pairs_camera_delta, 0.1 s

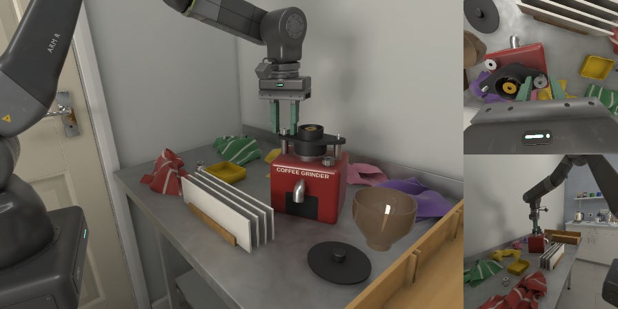R 128 -63 697, 7 93 35, -83 -14 55, 35. Base. Camera 396, -7 -93 -35

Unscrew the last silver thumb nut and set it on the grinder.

position x=-1 y=+1 z=-1 grip=-19 | base forward=+0 left=+0 turn_left=+0.0
